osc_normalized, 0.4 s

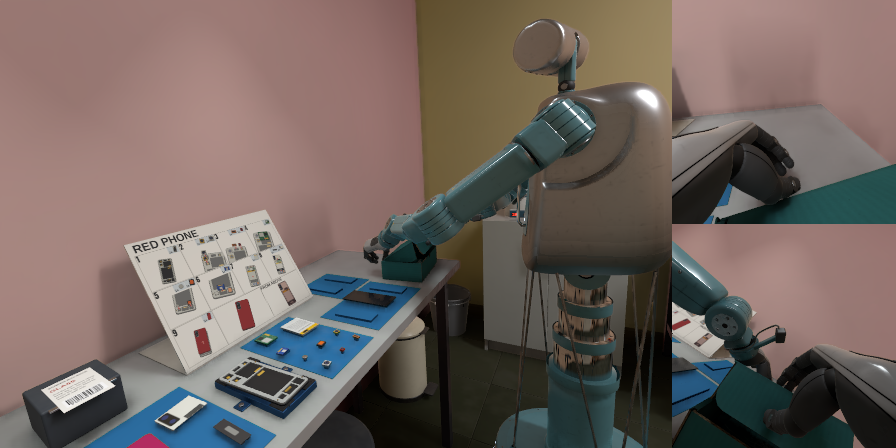R 459 -6 125, 49 40 -77, 82 9 57, 35, tips 15 22 124, 21 72 126, 4 72 125. L 608 31 47, 12 -60 -79, -98 -20 0, 13, tips 15 -33 124, 21 -61 125, 4 -61 125. Base. Camera 10 1122 433, 57 -80 -19, -82 -56 -9

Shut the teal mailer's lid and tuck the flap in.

[0.058, 0.006, -0.087, 0.004, -0.026, -0.012, 0.24, 0.000, 0.000, 0.000, 0.000, 0.000, 0.000, 0.000, 0.000, 0.000, 0.000, 0.000, 0.000, 0.000, 0.000, 0.000, 0.70, 0.000, 0.000, 0.000, 0.000, 0.000, 0.000, 0.000, 0.000, 0.000, 0.000, 0.000, 0.000]
